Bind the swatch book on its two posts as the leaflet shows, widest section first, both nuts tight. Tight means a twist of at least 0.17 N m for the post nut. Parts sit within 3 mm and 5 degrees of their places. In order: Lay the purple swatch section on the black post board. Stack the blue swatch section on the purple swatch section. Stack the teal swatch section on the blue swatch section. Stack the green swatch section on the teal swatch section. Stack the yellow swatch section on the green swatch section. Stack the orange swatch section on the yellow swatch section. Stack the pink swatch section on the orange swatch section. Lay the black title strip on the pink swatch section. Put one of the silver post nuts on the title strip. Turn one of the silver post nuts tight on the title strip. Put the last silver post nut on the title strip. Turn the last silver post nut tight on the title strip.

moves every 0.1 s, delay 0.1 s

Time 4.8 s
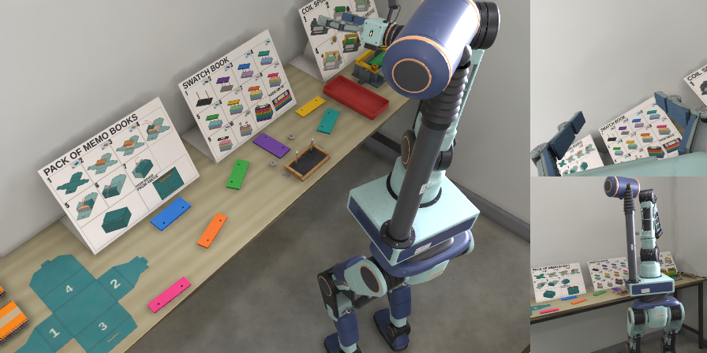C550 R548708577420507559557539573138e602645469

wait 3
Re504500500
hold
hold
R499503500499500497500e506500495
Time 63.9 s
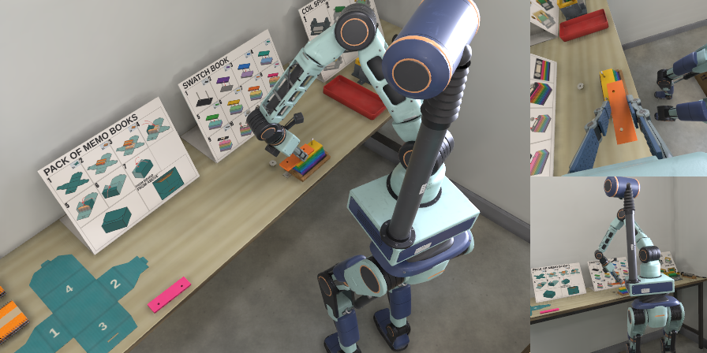C550 R526794524539582541572500431037e552667503

R514503531501499499500
R512503527
R511504523
R507503515
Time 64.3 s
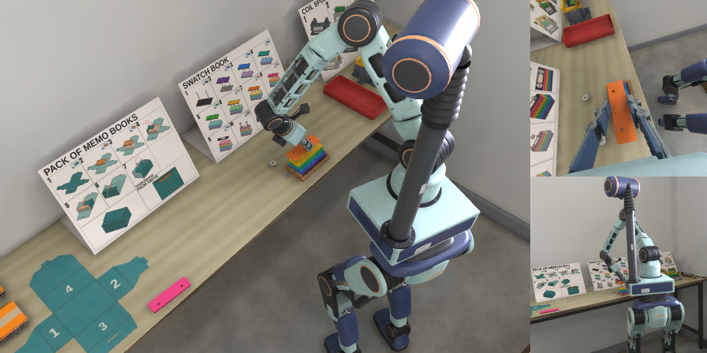C550 R531796537540581542573500431037e555667507

R505502509
R502502504
hold
R500504500
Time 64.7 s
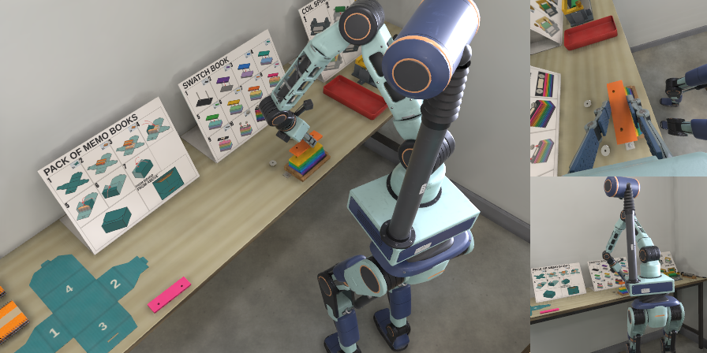C550 R534797542540581542573500431037e556668509

R500505500
R499504500
R499502500
R500501500
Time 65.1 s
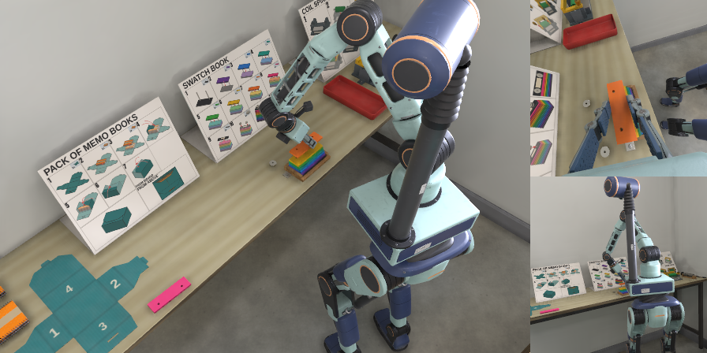C550 R534799542540581542573500431037e555669509

hold
hold
R500503500
R500508500
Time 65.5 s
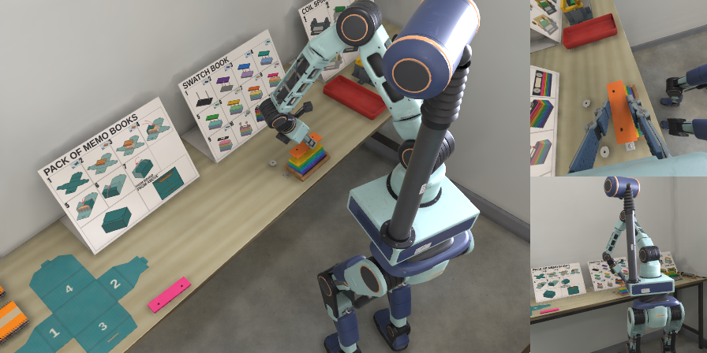C550 R534799542540581542573500431037e555669509

R500513500
R500516499
R500513500
R499508500500500500510
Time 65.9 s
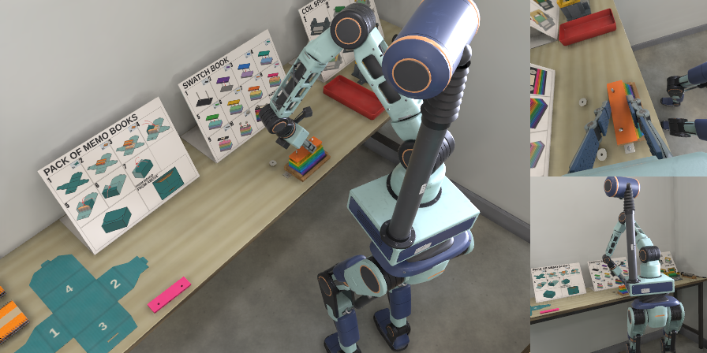C550 R534805541540581542573500431037e552672511

hold
hold
hold
hold
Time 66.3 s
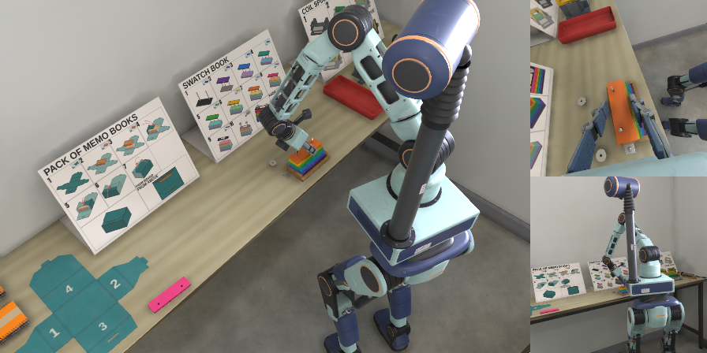C550 R534806541540581542573500431047e551674511

hold
R498495499499499502500
R495489496497499504500
R490482489494499508500
R483479481491499512500
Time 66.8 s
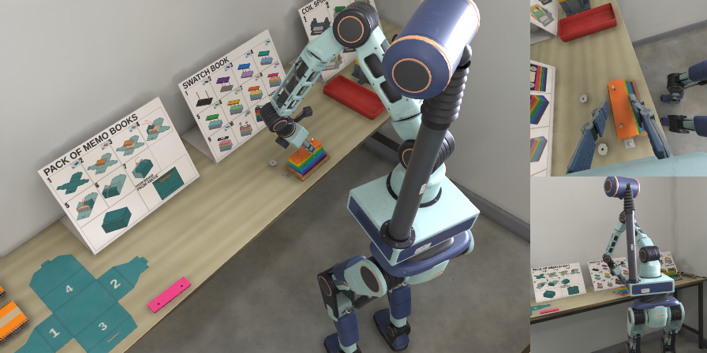C550 R532803540536584540573501432047e553671511

R474483470489500514500
R466490460488500515500
R462498454488499515500
R461502450489500515500e503498499
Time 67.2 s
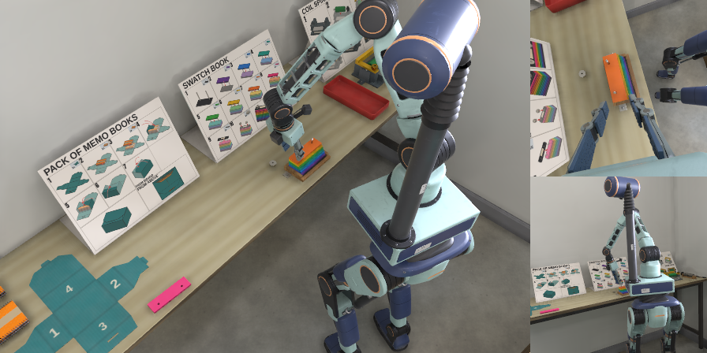C550 R520797526516595526573506432047e564662507

R461503450490500513500
R461503450490500511500
R460503448491500510500
R460503448491500509500
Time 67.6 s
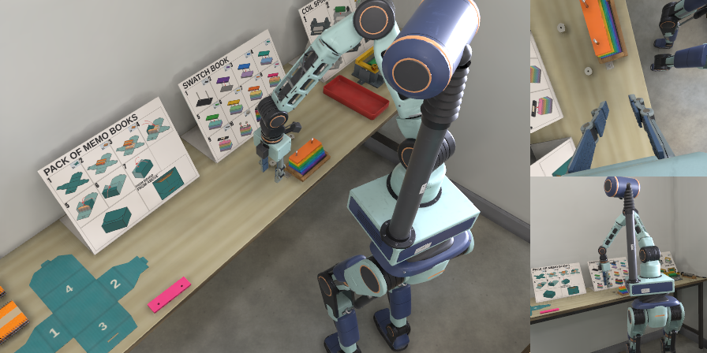C550 R503798504498599512572510431047e562662505

R462503450492500508500
R461503449491500508500
R462503449492501507500
R461503449492501507500
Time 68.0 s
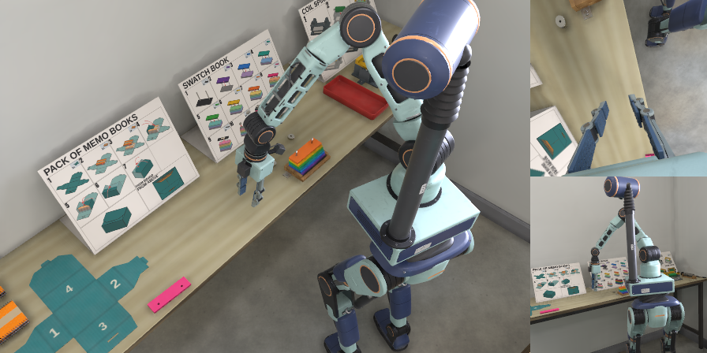C550 R486799482487599501570510430047e554666503

R461504449491500507500
R462504450491500507500
R462503450490500508500
R461503449490500508500
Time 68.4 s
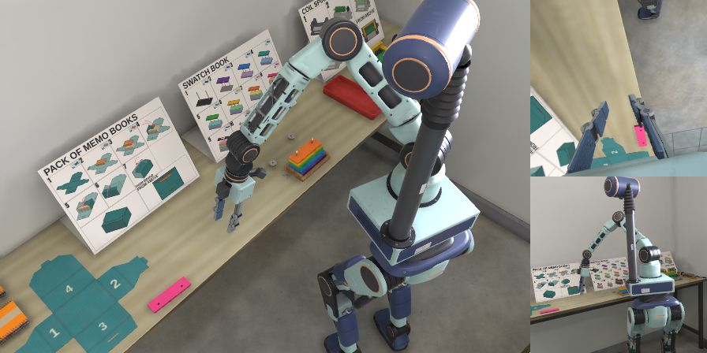C550 R469801460478597489569508428047e543673499

R462504450489500508500
R462504451488500509500e478524495
R463505453487500510500
R467507459487500510500
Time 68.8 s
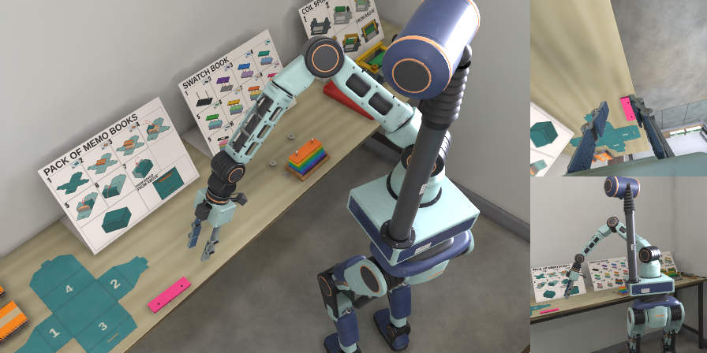C550 R452803438467591473568504427047e533682495

R473509465488499509500
R479509474490499508500
R486507484494500506500
R492505491496500504500
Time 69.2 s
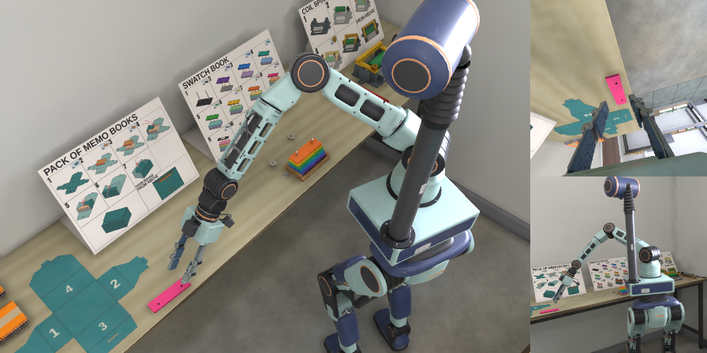C550 R442807424457581460569500428047e526692493

R496502496
R499501500
hold
hold
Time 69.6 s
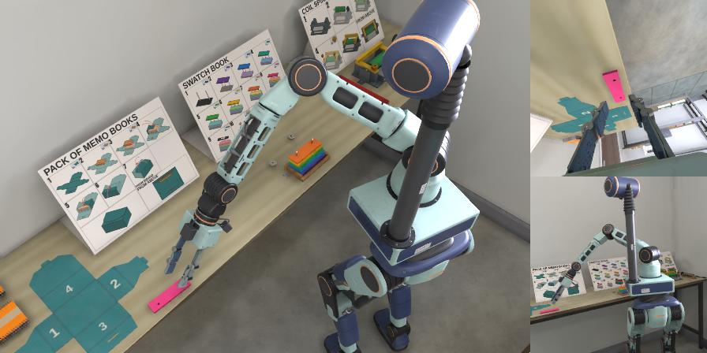C550 R440808422456579458569500428047e524694492

R499502500
R497505499
R494511496500501500500
R492517493
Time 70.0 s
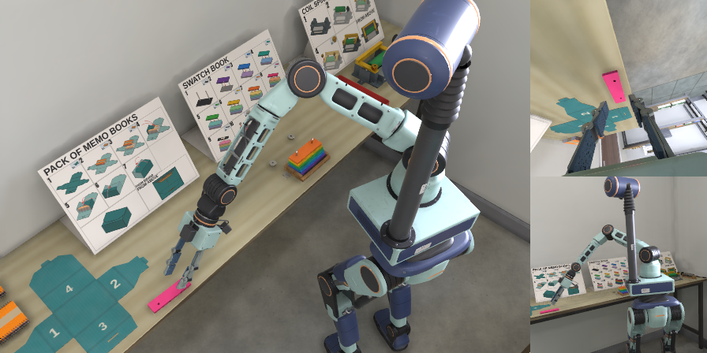C550 R439810422455579458569500427047e523696491

R491521491
R490520492
R491517493
R494512495
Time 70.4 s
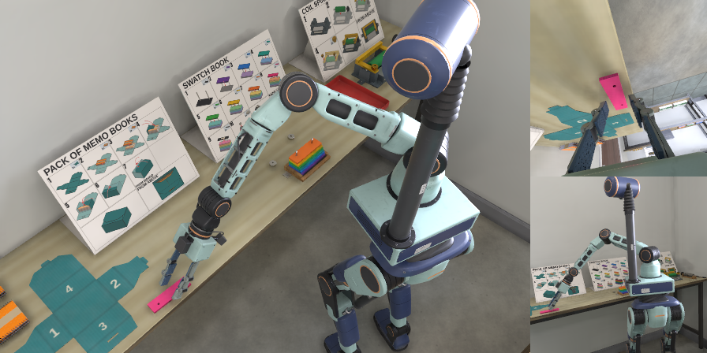C550 R435818418455579458568500427047e519702487

R497507497
R498503498
hold
R500500500
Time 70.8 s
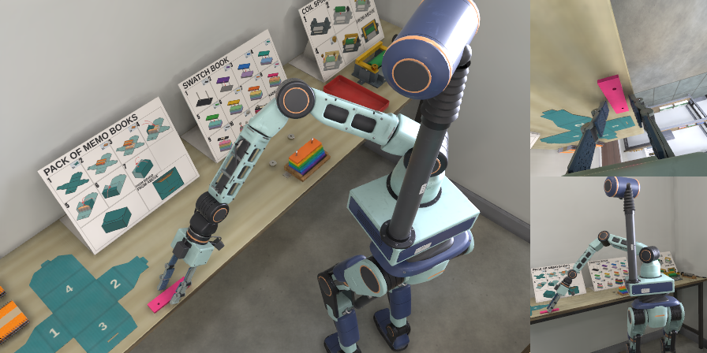C550 R434821417455579458568500427047e518706486

R500500500500500500475
hold
hold
hold
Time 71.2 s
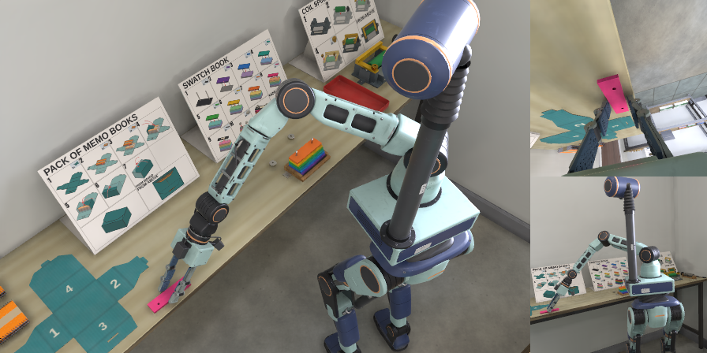C550 R434821417455579458568500427034e518706485

hold
hold
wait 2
R501496501500502500500
R502490503500505500500
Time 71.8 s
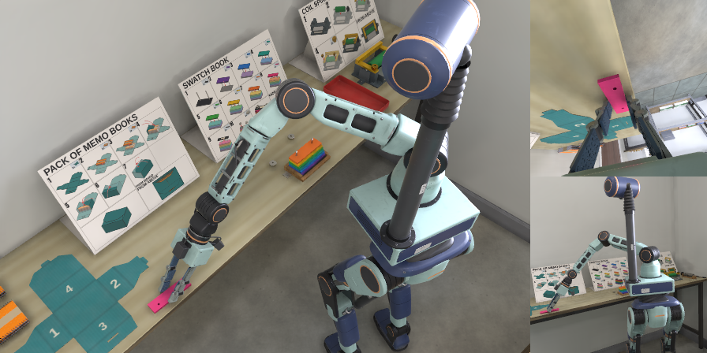C550 R434821417455579458568500427033e518705485

R506481506500510499500
R509474510500516498500
R514468518499522497500
R519468527497526495500
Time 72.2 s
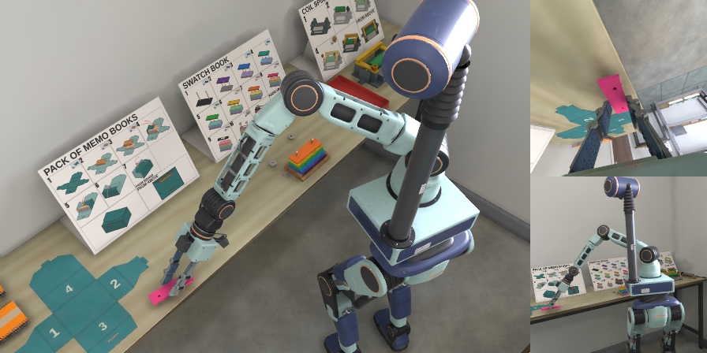C550 R436813420450579465557499418033e522692475

R524474536495528494500
R528481541493529493500
R531487543492529493500
R531491544491528493500
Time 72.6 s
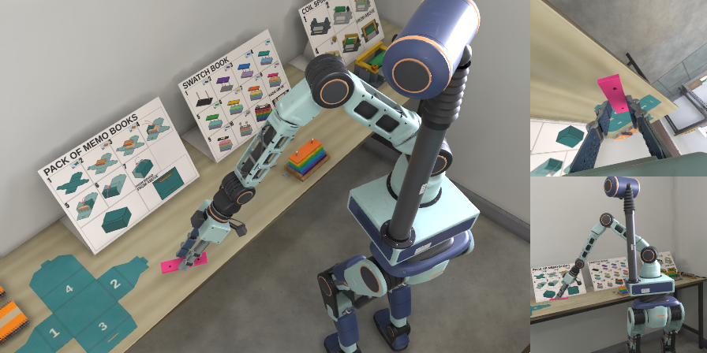C550 R446801434444581480519489402033e536674464

R532492545490529493500
R532493546490528493500
R532494545491527493500
R532495545491528493500
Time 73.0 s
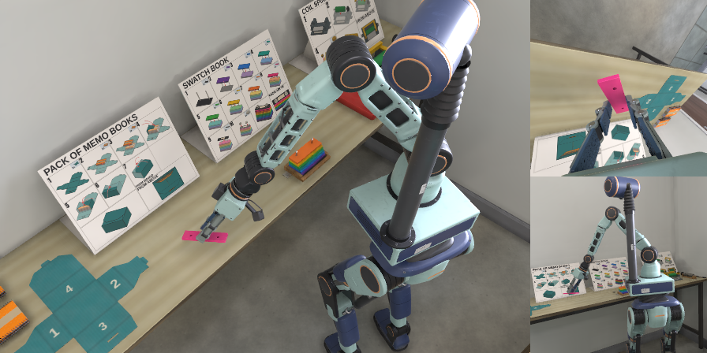C550 R459797454446584492476475406033e546664466

R533494545491529493500
R533494544491529493500
R533494544492529493500
R533495544493529492500
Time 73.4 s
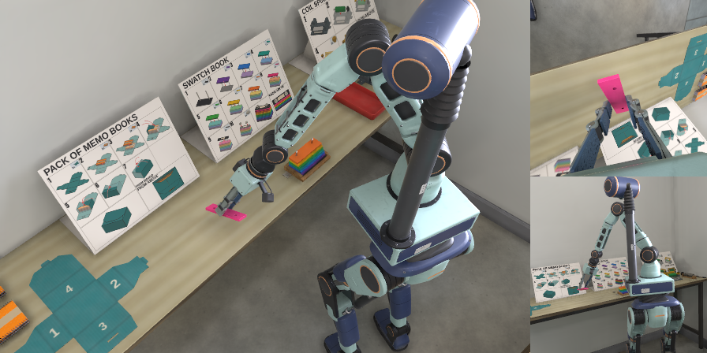C550 R473794473452588502437467430033e555658470

R534495543495529492500
R535496542496528491500
R537496541498529491500
R538496540499529491500e505498484
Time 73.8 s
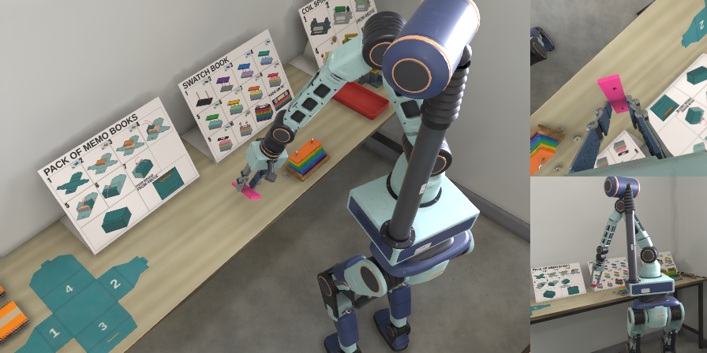C550 R488791491465593511410470467033e562654469

R540496539502529491500e503500483
R542496539504529490500
R543498536506528489500
R545500535508528489500
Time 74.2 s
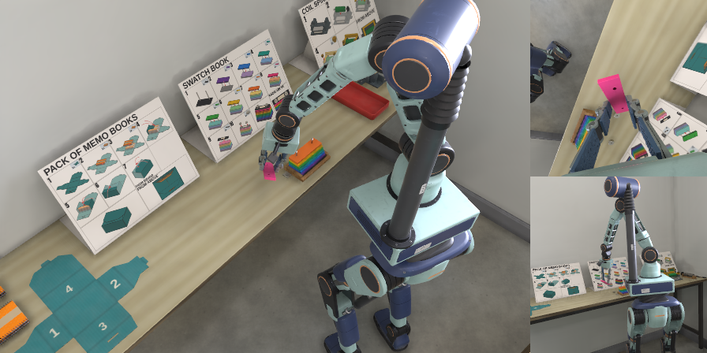C550 R508788510487596524402484513033e564654461

R545503534510527488500
R545506533512526486500
R540508530513523485500
R535510527512520486500
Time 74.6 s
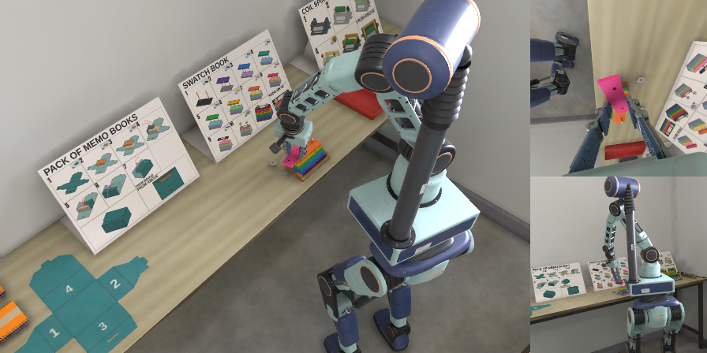C550 R525789522512593536411494546033e556659454

R529510523511516488500
R523509517509511491500
R516506511506507493500
R509503506504504496500
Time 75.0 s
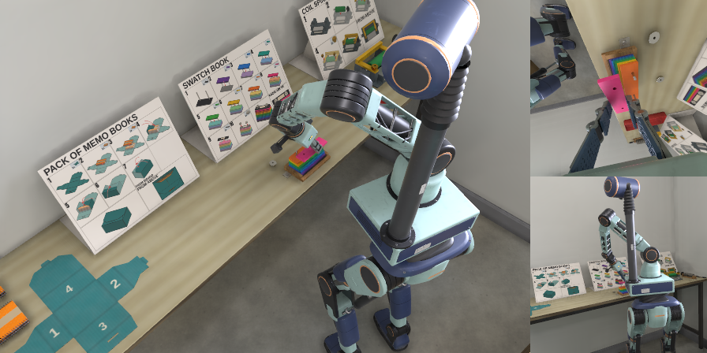C550 R538793532538582543425500566033e540673447

R504502503502502498500
hold
hold
hold
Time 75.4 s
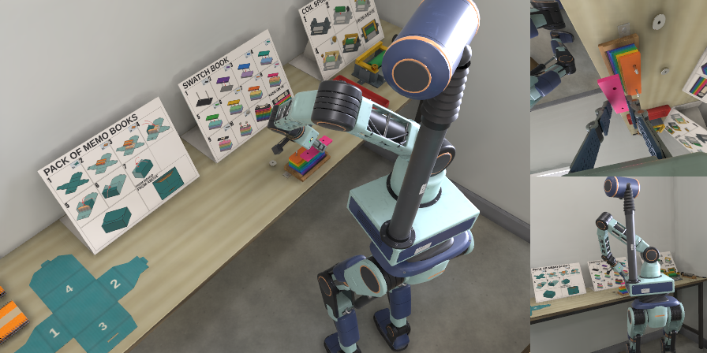C550 R541794534543579545428500569033e537677446

R498500502
R496501504
R491502509
R487503513501500500500
R486504514
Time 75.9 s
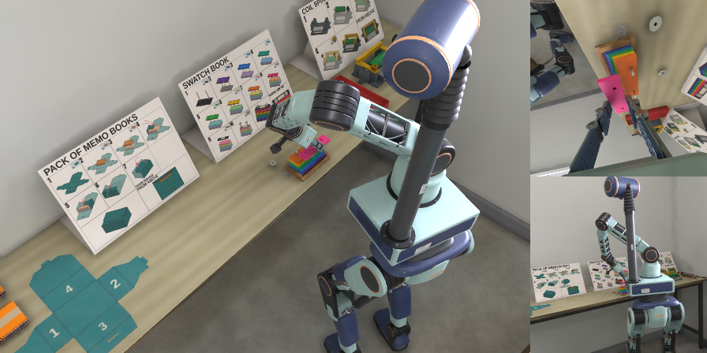C550 R538795536542579545427500569033e535679447

R488504512
R491503509501499500500
R494502506
R497501502
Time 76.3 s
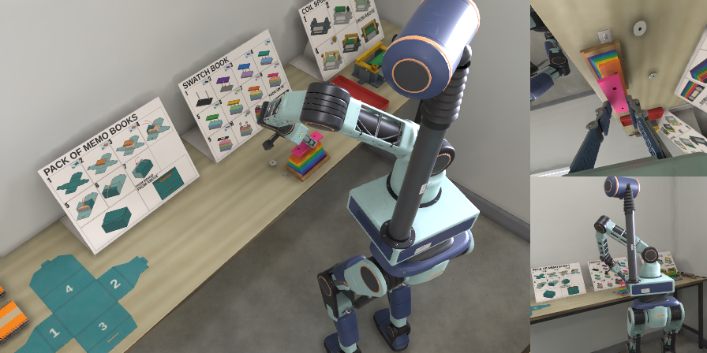C550 R533796541543578546427500569033e531683450

R499502501
R500504500
R500505500
R500504500
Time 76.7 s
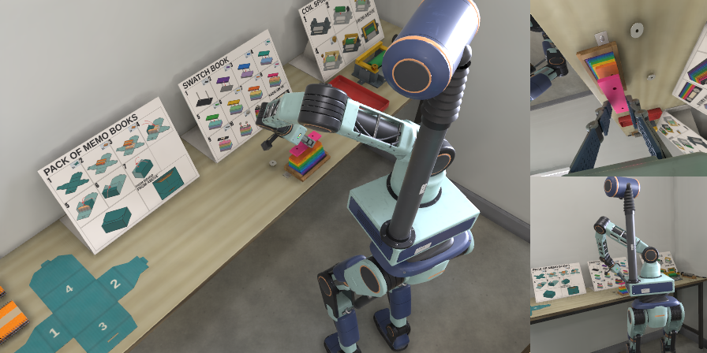C550 R532797542543578546427499568033e530684450

R500503500
hold
hold
hold
